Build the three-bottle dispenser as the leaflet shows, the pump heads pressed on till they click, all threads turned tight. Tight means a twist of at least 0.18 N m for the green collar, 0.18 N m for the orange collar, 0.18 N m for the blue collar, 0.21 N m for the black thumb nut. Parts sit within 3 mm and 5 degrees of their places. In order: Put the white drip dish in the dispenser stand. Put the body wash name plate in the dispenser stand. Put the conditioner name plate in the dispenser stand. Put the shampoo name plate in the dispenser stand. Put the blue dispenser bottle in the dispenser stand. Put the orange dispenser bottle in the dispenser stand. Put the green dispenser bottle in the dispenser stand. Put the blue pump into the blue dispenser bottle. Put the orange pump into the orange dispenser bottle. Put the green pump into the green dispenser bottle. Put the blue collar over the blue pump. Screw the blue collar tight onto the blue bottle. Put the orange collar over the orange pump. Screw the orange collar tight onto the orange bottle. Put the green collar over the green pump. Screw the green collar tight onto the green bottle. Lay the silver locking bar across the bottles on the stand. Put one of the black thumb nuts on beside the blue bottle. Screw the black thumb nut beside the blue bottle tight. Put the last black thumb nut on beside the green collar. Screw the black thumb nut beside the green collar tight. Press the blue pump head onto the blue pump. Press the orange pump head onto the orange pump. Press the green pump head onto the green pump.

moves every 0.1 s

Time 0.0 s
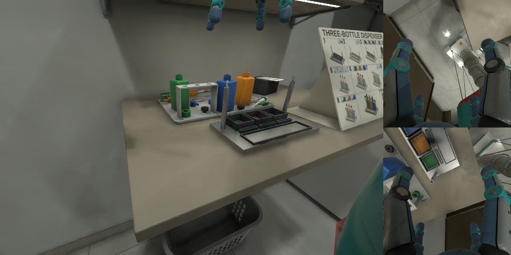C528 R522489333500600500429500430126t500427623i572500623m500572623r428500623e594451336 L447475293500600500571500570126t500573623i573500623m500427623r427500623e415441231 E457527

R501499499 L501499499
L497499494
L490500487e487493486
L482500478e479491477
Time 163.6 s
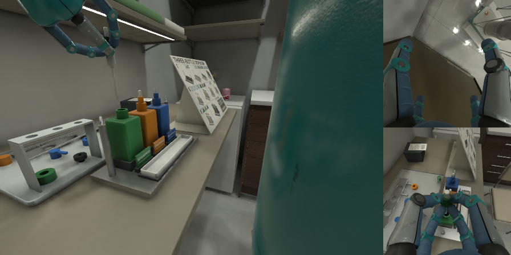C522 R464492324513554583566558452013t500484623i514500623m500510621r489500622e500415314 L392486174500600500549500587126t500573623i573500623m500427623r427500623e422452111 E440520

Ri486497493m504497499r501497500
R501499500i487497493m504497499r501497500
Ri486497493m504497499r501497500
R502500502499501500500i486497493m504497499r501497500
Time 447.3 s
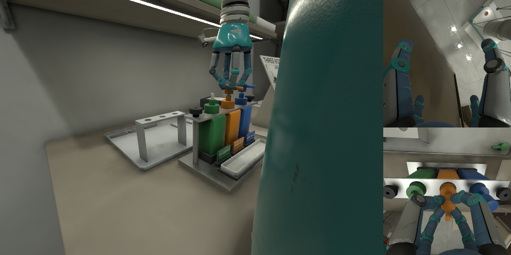C522 R523510348500600501600500505016t500487621i516500621m500516622r487500622e591437332 L392486174500600500549500587126t500573623i573500623m500427623r427500623e422452111 E440520

Rt500499500i501500500m500501500r499500500
Rt500498500i502500500m500502500r498500500
Rt500498499i502500499m500503499r498500499
Rt500497499i503500499r497500499
Rm500502499
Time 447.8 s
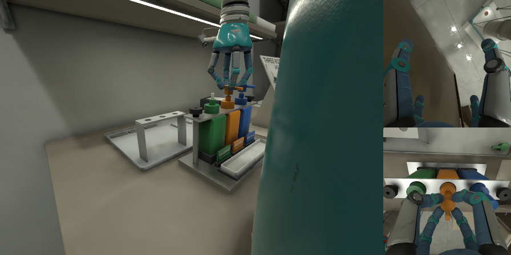C522 R523510348500600501600500504025t500482621i520500621m500520621r482500622e591437332 L392486174500600500549500587126t500573623i573500623m500427623r427500623e422452111 E440520

Rt500499500i501500500m500501500
Rt500498501i501500501m500502501r495500501
Rt500497502i502500501m500502501
R500496500t500496502i502500501m500502501r496500501
R500492501i502500501m500502501
R500488502
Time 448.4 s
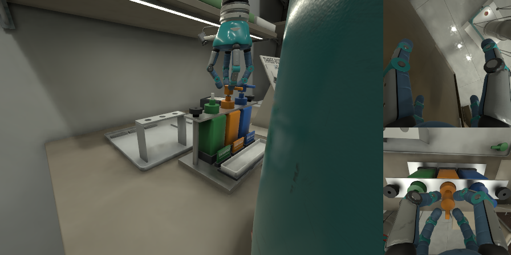C522 R523509348500600501600500504031t500478623i522500623m500522623r478500623e591437332 L392486174500600500549500587126t500573623i573500623m500427623r427500623e422452111 E440520

R501487503t500499500r499500500
R500490502
R500495501t500499500
hold
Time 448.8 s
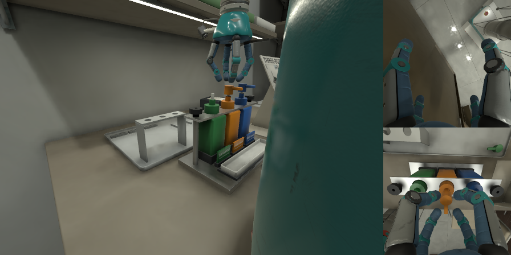C522 R523505349500600501600500505033t500477623i523500623m500523623r477500623e592437331 L392486174500600500549500587126t500573623i573500623m500427623r427500623e422452111 E440520

hold
R500493505t500493500i507500500m500507500r493500500
R500488512501500499500
R500491524502501499500
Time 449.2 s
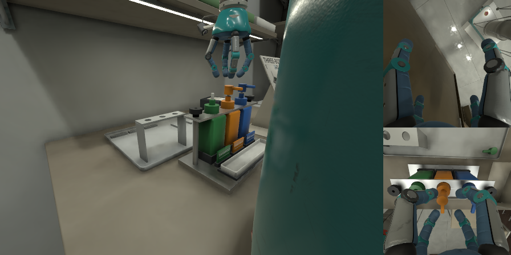C522 R522503353501600502600499504044t500471623i528500623m500528623r472500623e591437332 L392486174500600500549500587126t500573623i573500623m500427623r427500623e422452111 E440520

R500498535503501499500
R503508540503502499500
R505518540503502500500
R508526536503502500500
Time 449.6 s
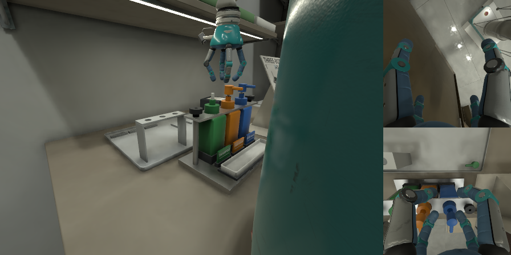C522 R523508370502600505600498501047t500470623i530500623m500530623r470500623e588440337 L392486174500600500549500587126t500573623i573500623m500427623r427500623e422452111 E440520

R511530532503502500500
R514533530
R515534528500501499500
R516534527498501497500
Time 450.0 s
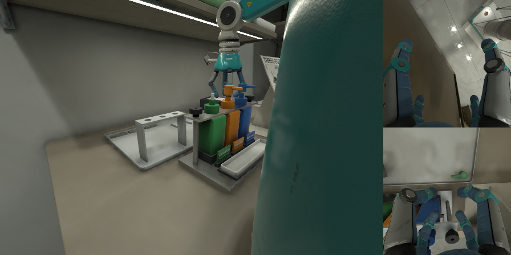C522 R528523383503600506600497499047t500470623i530500623m500530623r470500623e585444342 L392486174500600500549500587126t500573623i573500623m500427623r427500623e422452111 E440520

R517535526496501495500
R516533523494500493500
R514530519492499492500
R508523512494499494500
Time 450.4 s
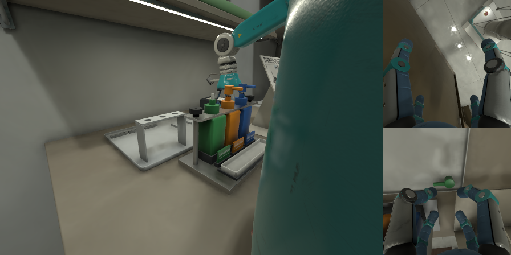C522 R535537392513599496599487500047t500470623i530500623m500530623r470500623e579454350 L392486174500600500549500587126t500573623i573500623m500427623r427500623e422452111 E440520

R504517505497500496500
R502509501
hold
hold
hold
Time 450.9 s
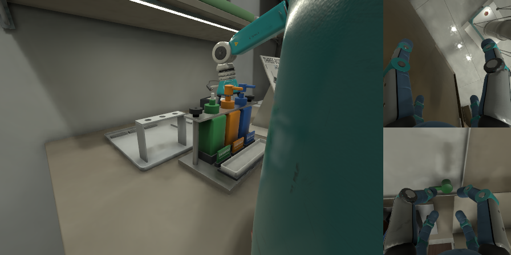C522 R535541393516599495599484500047t500470623i530500623m500530623r470500623e577458352 L392486174500600500549500587126t500573623i573500623m500427623r427500623e422452111 E440520

R499507503500496500500t500505500i495500500m500495500r504500500
R498516506500493500500
R498519505500494500500m500495500r504500500
R499517503500497500500t500505500i495500500m500495500r505500500
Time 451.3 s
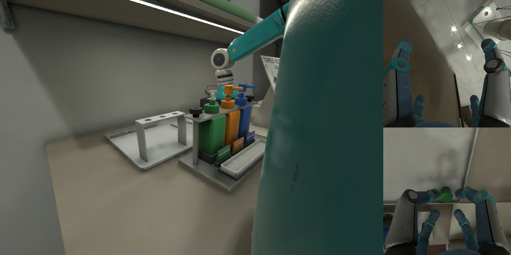C522 R534547395516599496598484508038t500474623i526500623m500526623r473500623e575462354 L392486174500600500549500587126t500573623i573500623m500427623r427500623e422452111 E440520

R500512500i495500500m500495500
R500508499t500504500i495500500m500495500r504500500
R500504500t500505500i495500500m500495500r505500500
Ri495500500m500495500
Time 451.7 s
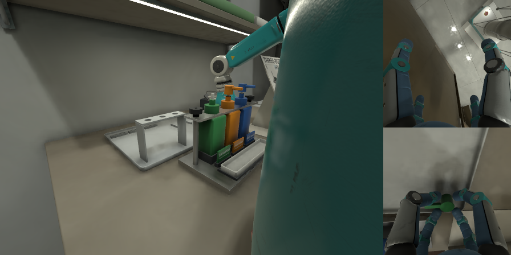C522 R534551395516599496598484508028t500479623i521500623m500520623r478500623e574464355 L392486174500600500549500587126t500573623i573500623m500427623r427500623e422452111 E440520

Rt500505500i495500500m500495500r505500500
Rt500505500i495500500m500495500r505500500
Rt500505500i495500500m500495500r505500500
Rt500499500i495500500m500499500r501500500
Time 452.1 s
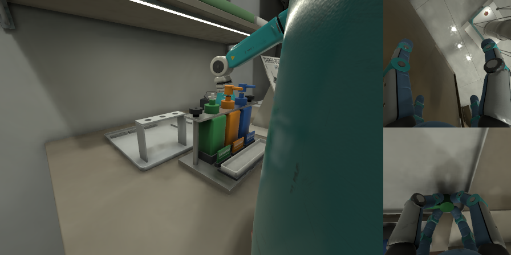C522 R534551395516599496598484508020t500484624i516500624m500517624r482500624e574464355 L392486174500600500549500587126t500573623i573500623m500427623r427500623e422452111 E440520

Rt500502499i498500499m500496498r502500499
Rt500507496i491500495m500489494r510500495
Rt500513494i485500491m500483491r517500491
Rt500511495i486500493m500485493r515500493
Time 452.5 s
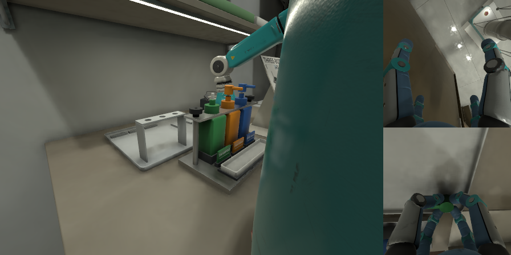C522 R534551395516599496598484508018t500484623i514500623m500515623r483500623e574464355 L392486174500600500549500587126t500573623i573500623m500427623r427500623e422452111 E440520

R500497499500499500500i487500493
R499489498500497500500
R497479495501493500500
R491470487502485501500
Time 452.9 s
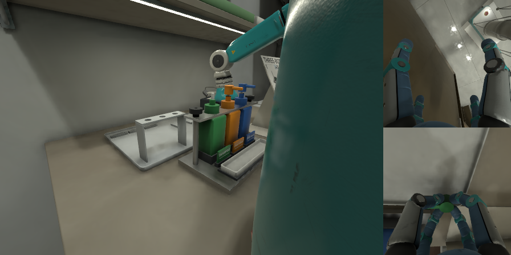C522 R533545394516599499597484516018t500484623i514500623m500515623r483500623e575462354 L392486174500600500549500587126t500573623i573500623m500427623r427500623e422452111 E440520

R484465479503478502500
R480463473504475502500
R478462469503474502500
R478463466502474501500
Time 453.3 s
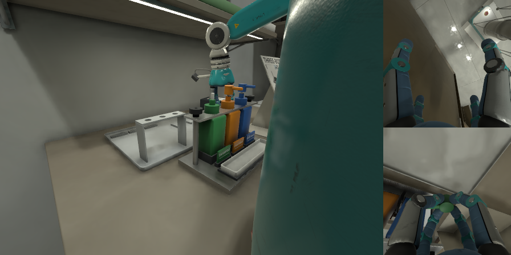C522 R524530382511599509585485550018t500484623i514500623m500515623r483500623e580452349 L392486174500600500549500587126t500573623i573500623m500427623r427500623e422452111 E440520

R478464465502474500500t500511495i486500493m500485493r515500493
R478464464500474500500t500511494i485500492m500484491r516500492
R478464464499475499500t500512494m500483491r517500492
R480466463498475498500i483500491m500482491r518500491
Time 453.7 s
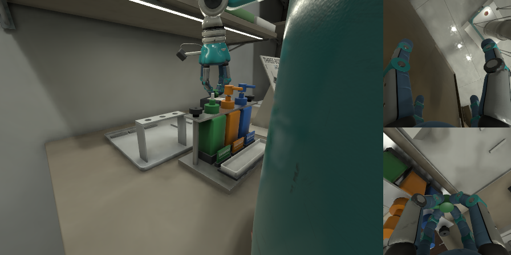C522 R515514366508599514559484579017t500485623i514500623m500515623r483500623e582447346 L392486174500600500549500587126t500573623i573500623m500427623r427500623e422452111 E440520

R482468460497474497500t500514492i482500489m500480489r519500489
R488472455497473497500
R493477452498473498500
R497485454499473498500t500513493r519499490
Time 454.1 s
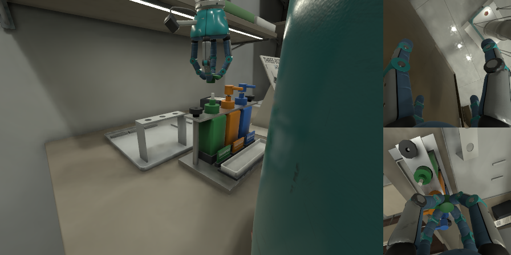C522 R511503346506599515522484596017t500485623i514500622m500515623r484500623e581447347 L392486174500600500549500587126t500573623i573500623m500427623r427500623e422452111 E440520

R499493459498475498500
R500503473498482499500
R501510488499490499500
R501508496500495499500
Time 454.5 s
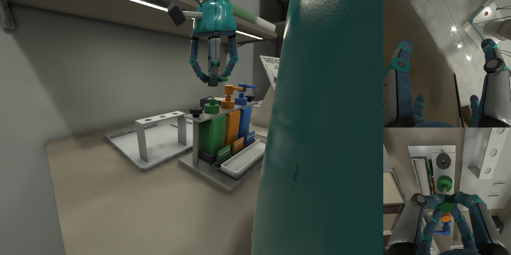C522 R512505337504599515498485599017t500485623i514500622m500515623r484500623e579448347 L392486174500600500549500587126t500573623i573500623m500427623r427500623e422452111 E440520

hold
hold
R500498500499501500500
hold
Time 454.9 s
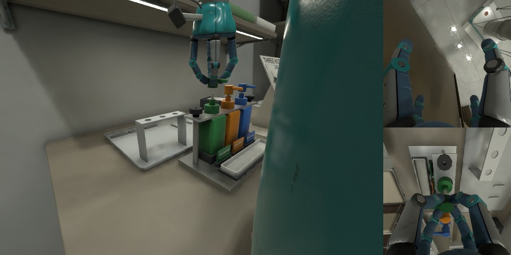C522 R511506337505599514498486599017t500485623i514500622m500515623r484500623e579448348 L392486174500600500549500587126t500573623i573500623m500427623r427500623e422452111 E440520

hold
R501499500
R501501500499499501500
R502503500498498501500
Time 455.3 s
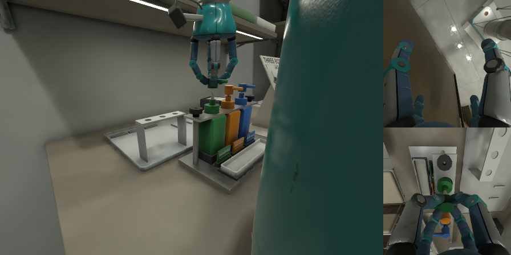C522 R511506337504599513497487599017t500485623i514500622m500515623r484500623e580448347 L392486174500600500549500587126t500573623i573500623m500427623r427500623e422452111 E440520

R502503500
R501503500
R500503500
R500503500
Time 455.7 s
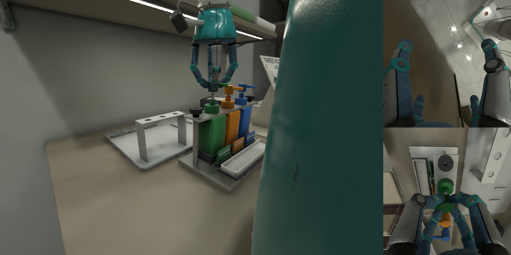C522 R512508337504599512497488599017t500485623i514500622m500515623r484500623e580447347 L392486174500600500549500587126t500573623i573500623m500427623r427500623e422452111 E440520

R500503499
R500503499
hold
Ri482499490m499481489r519499489
hold
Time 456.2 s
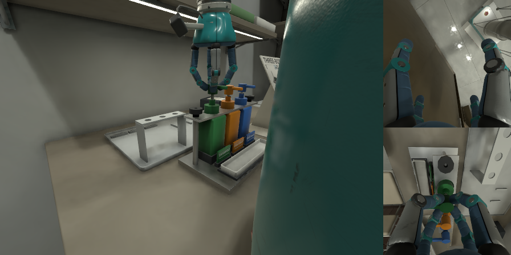C522 R511509337503599512497488599017t500485623i514500622m500515623r484500623e580448347 L392486174500600500549500587126t500573623i573500623m500427623r427500623e422452111 E440520

hold
R501502500t500523485i470499478m499469477r531499478
R501505500t500533473i459499459m499458458r542499459
R501506500t500535469i457499453m499456452r544499453
